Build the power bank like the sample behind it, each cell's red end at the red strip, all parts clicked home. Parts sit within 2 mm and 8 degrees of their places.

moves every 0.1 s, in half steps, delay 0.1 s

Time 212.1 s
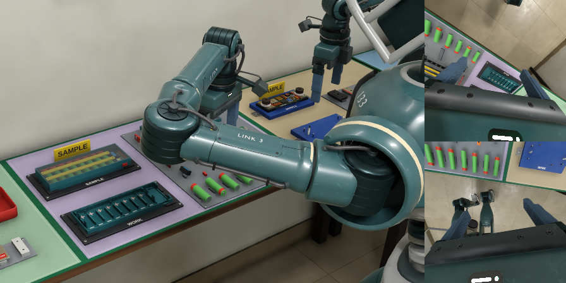C531 R575674604500600500554500584110e646603624 L509677547500600499446500416110e487630475

hold
B504498496
B513492484
B525484468
B536476454
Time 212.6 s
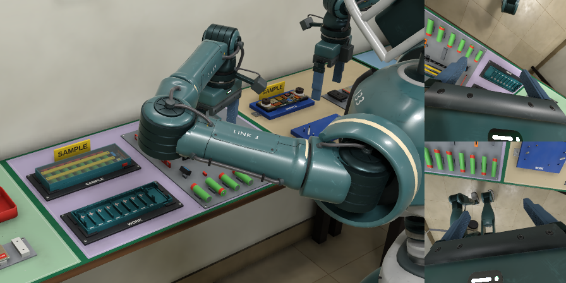C531 R576673607500600500556500583110e647603625 L509677552500600500443500418110e485630479

B544470444
B549466437
B550465435
B548466437
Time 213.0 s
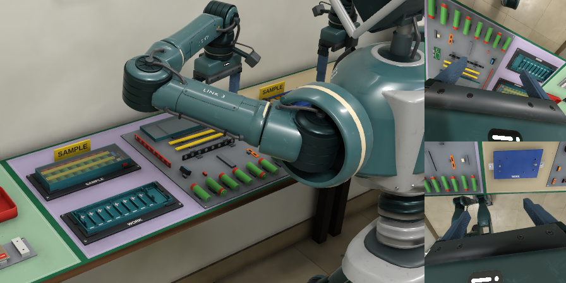C531 R586674632500600500569500572110e657603637 L510677589500600499430500428110e475630517

B542471445
B534476456
B523484470
B511493486
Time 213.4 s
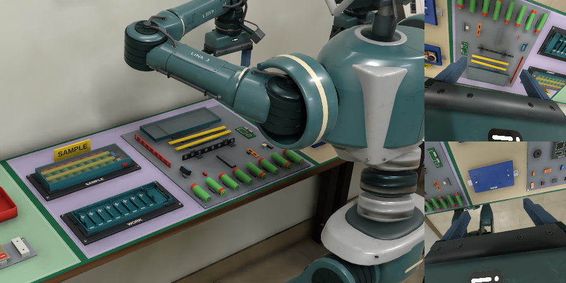C531 R598674653500600499579500561110e670603647 L517677622500600499420499440110e471630560

hold
hold
hold
hold
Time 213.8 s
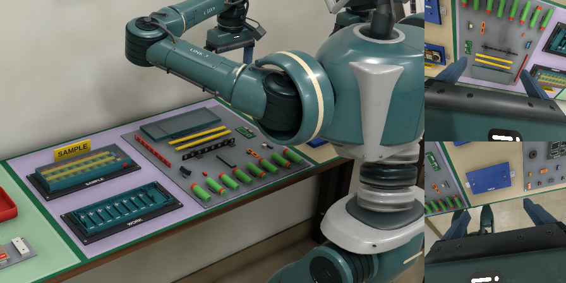C531 R599674654500600500580500560110e672603648 L517677624500600499419500441110e471630566

hold
hold
R502500501 L487508499500500500460
R503500504 L473516496500500500460
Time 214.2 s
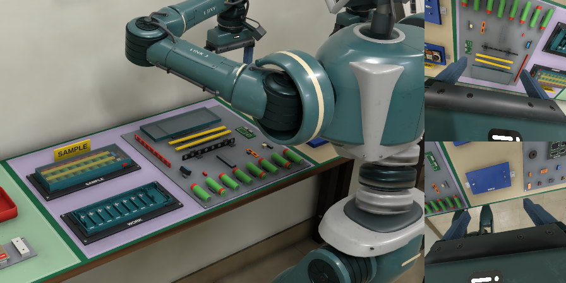C531 R599674654500600500580500560110e673603648 L517677625500600499419500441107e471630565

R506500505 L459526494500500500460
R510500507 L450534494500500500460
R514500509 L435546492500500500460
R513500510 L423558490500500500460
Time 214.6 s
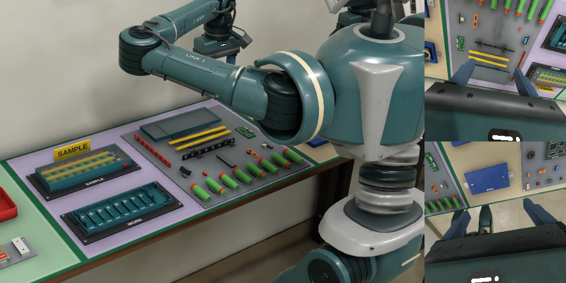C531 R601674656500600500580500560110e674604648 L508683624500600499419500441075e468633561

R513500510 L413574488500500500460
R515502511 L408588488500500500460
R517502510 L413596488500500500460
R515500509 L423598490
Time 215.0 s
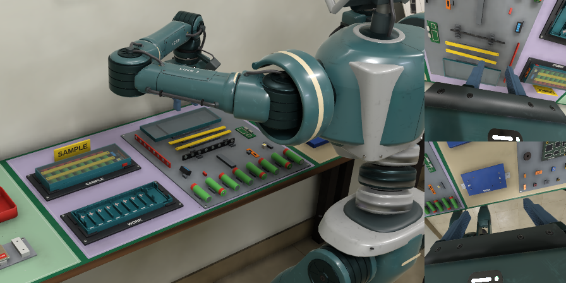C531 R604674658500600500580500560110e677608648 L490699621501600499419500441039e464641552

R514500509 L444590492
R511500510 L467572495
R508500506 L486550498
R507500503 L494534499
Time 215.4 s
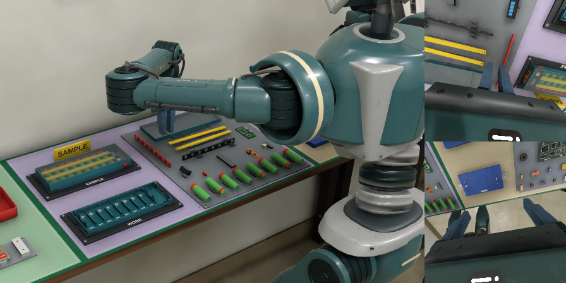C531 R606674660500600500580500560110e680611647 L479717620501600499419500441013e463649547

R504500502 L497516501
L500506500499500502500
hold
hold
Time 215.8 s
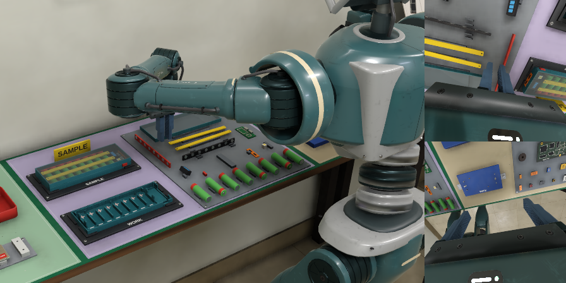C531 R607674660500600500580500560110e681612647 L479720620500600499419499441013e463651547

hold
hold
L484510497
L470522493501500498500
L467530491
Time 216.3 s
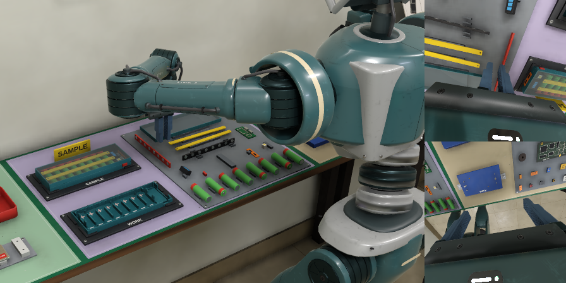C531 R607674660500600500580500560110e681612647 L476722619501600499419500441013e463652546

L472530494
L485530495
L495526497e501504503
L500516500
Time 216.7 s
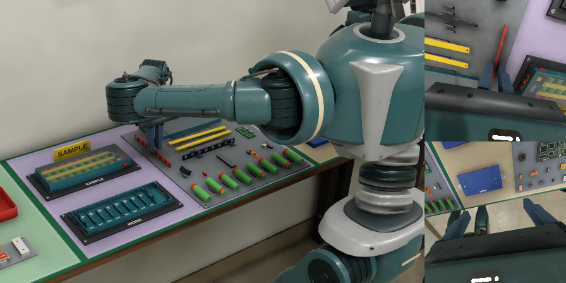C531 R607674660500600500580500560110e681612647 L472728618501600499419500441013e463654546

hold
hold
L500500500500500500487
hold
hold
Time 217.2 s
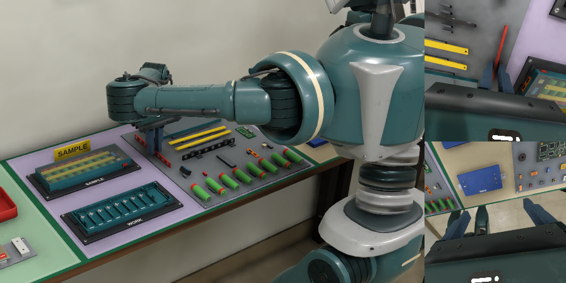C531 R607674660500600500580500560110e681612647 L472729618501600499419500441009e463654546

hold
hold
hold
L500478500
L499458497500498500500
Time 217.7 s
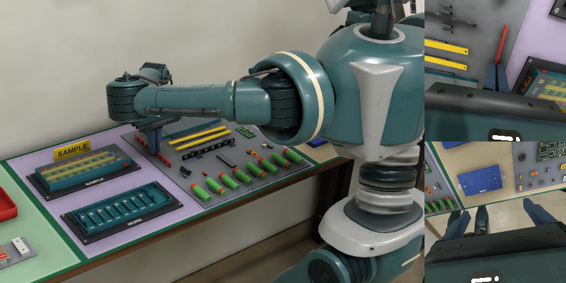C531 R607674660500600500580500560110e681612647 L472729618501600499419500441003e463654546

L494456484500486500500
L489468466500468500500
L480478444500448500500
L473484425500432500500
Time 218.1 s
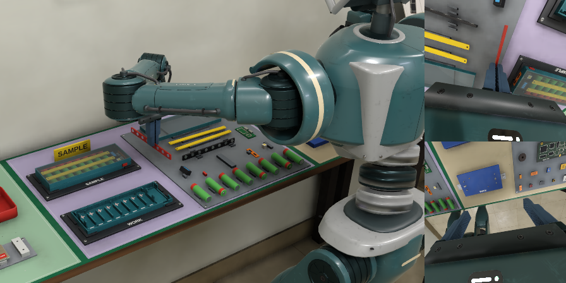C531 R607674660500600500580500560110e681612647 L471721613501600500430500429003e461650538

L466490409500426500500
L463494396500424500500
L462496394498424499500
L460498393498422499500
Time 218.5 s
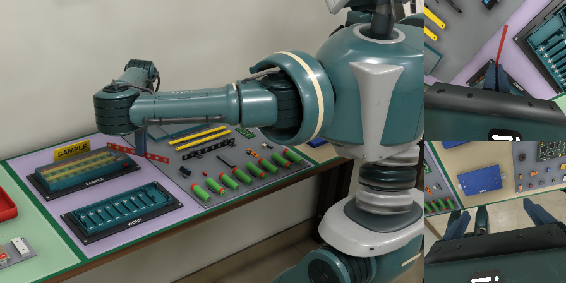C531 R607674660500600500580500560110e681612647 L463719594500600500476500403003e461648517

L460504393500424500500
L463508396500424500500
L469512415498428499500
L476512438498436499500
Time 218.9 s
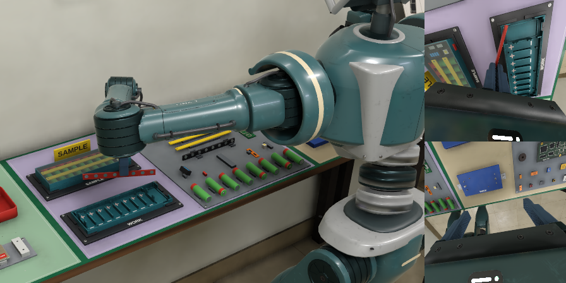C531 R607674660500600500580500560110e681612647 L456719574501600500525500403003e465646501

L486514460500454500500
L491514476500472500500
L496510489
L497504496499496502500
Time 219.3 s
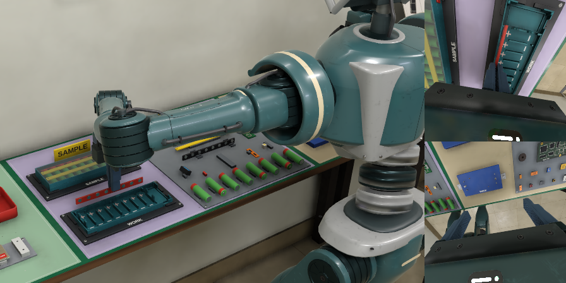C531 R607674660500600500580500560110e681612647 L452722564501600500557499418003e468645494

L500500500
hold
L500502500
L500510500
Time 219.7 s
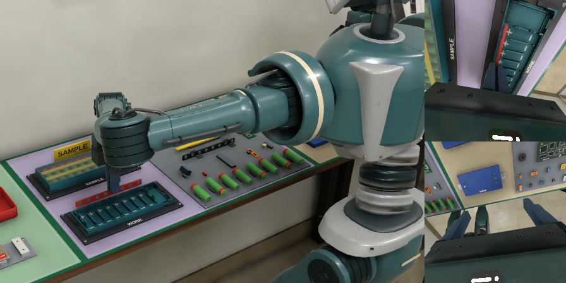C531 R607674660500600500580500560110e681612647 L452723564500600500559499419003e468645493

L500520500
L500524500
L500522500
L500514500
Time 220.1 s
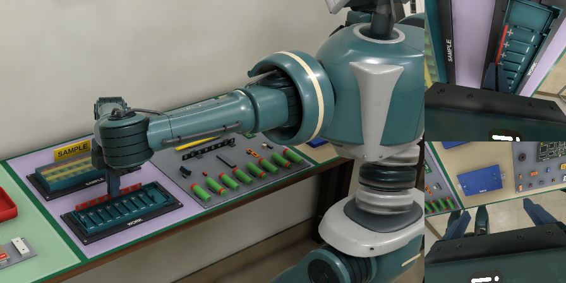C531 R607674660500600500580500560110e681612647 L452727564500600499559499419003e468646495

hold
hold
L500500500501500498510
L500500500501500498507
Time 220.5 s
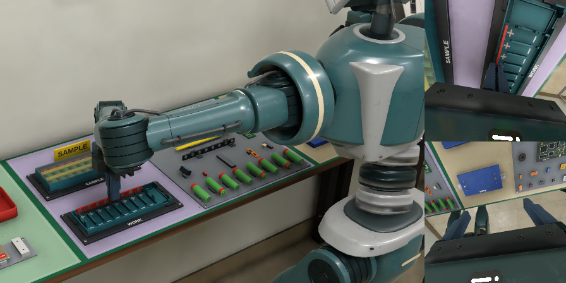C531 R607674660500600500580500560110e681612647 L452728564500600500559500419003e468646495

hold
hold
hold
L492494494
L485488489
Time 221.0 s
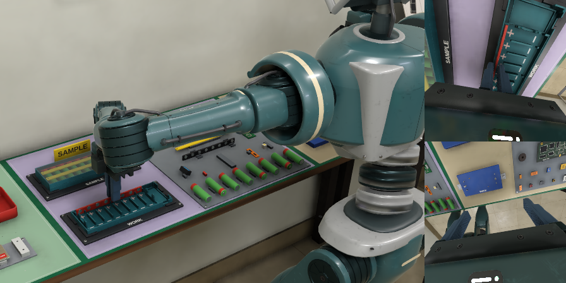C531 R607674660500600500580500560110e681612647 L452728564501600500559499419010e468646495

L492490485
L505498485
L507508490
L503514495
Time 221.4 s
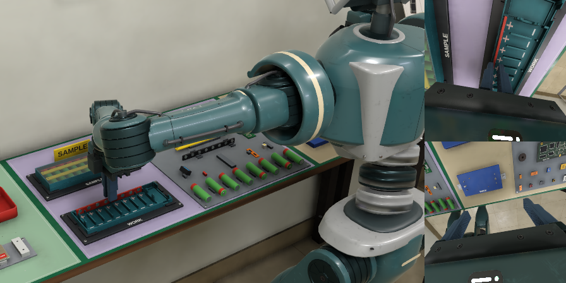C531 R607674660500600500580500560110e681612647 L451726561501600500559499419010e469645492

L500524500
L501534498
L501534498
hold
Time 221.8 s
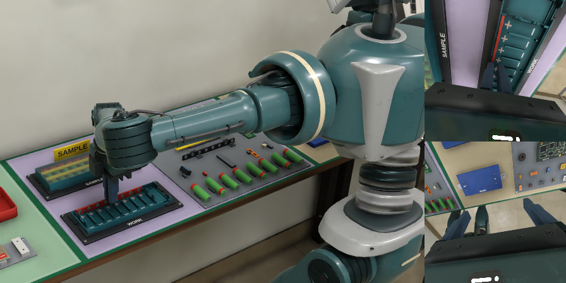C531 R608674660500600500580500560110e681612647 L451727561500600501559501419009e469645492

hold
hold
L501506498
L504480500
L511462514
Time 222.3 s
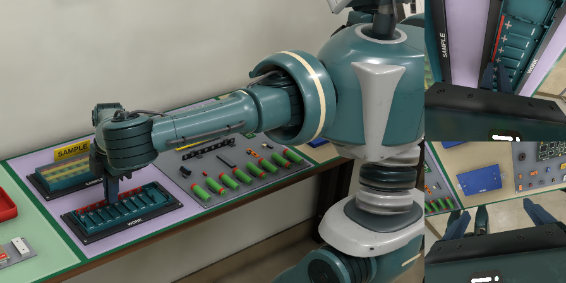C531 R607674660500600500580500560110e681612647 L451727560500600501559500419010e469645492

L526456530500500500504
L542466553e482496534
L554476569
L566480586
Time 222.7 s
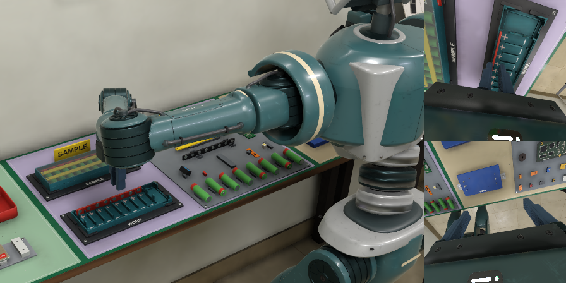C531 R607674660500600500580500560110e681612647 L458719568501600500559500419014e466645497

L577486596498500499500
L580490602
L580492602e479508610
L578496601
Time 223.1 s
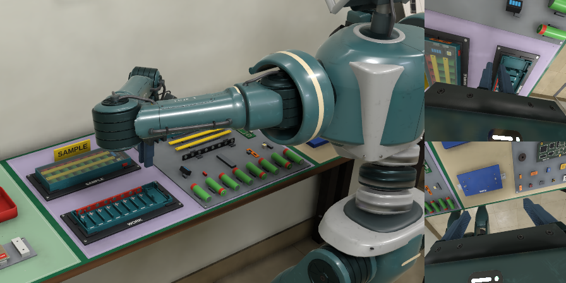C531 R607674660500600500580500560110e681612647 L474716589501600499559499419014e461648519

L578498601
L578500601
L580502602
L578506601
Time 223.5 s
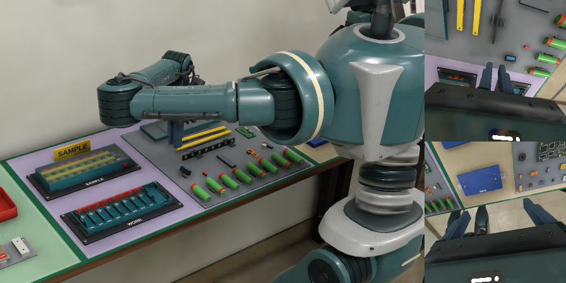C531 R607674660500600500580500560110e681612647 L490715610501600499559499419014e462650544

L578510598
L565512582
L547514560e533504566
L529514538
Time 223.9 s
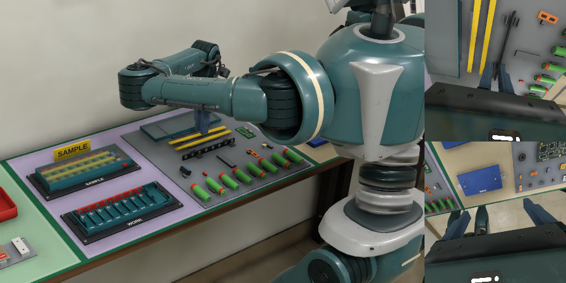C531 R607674660500600500580500560110e681612647 L504717627501600499559498419014e469653561

L518514524
L508510511
hold
hold
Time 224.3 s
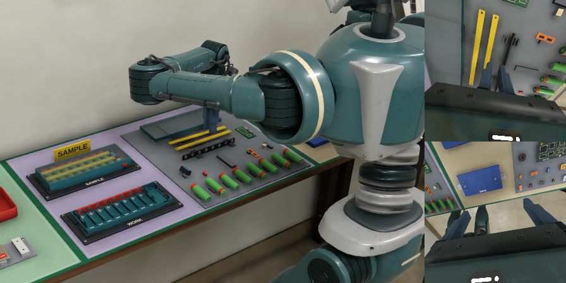C531 R607674660500600500580500560110e681612647 L509720633501600499559499419014e472654568

hold
hold
L505512485
L509524471
L509532467
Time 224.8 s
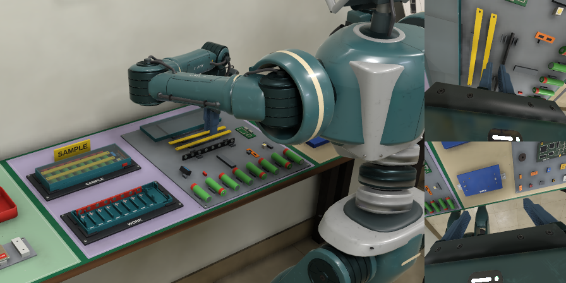C531 R607674660500600500580500560110e681612647 L509721631501600499559499419014e472654567

L507532475
L505532485
L503526495
L498516499
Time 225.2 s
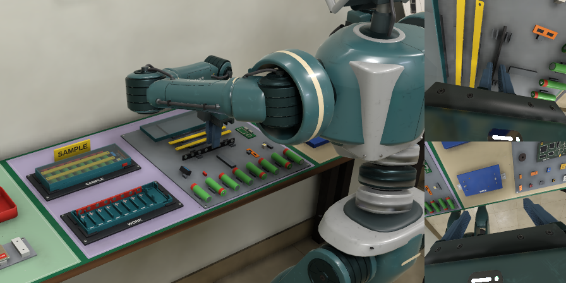C531 R607674660500600500580500560110e681612647 L511728626501600499559499419014e471657564

L500506500
hold
L500500500500500500487
hold
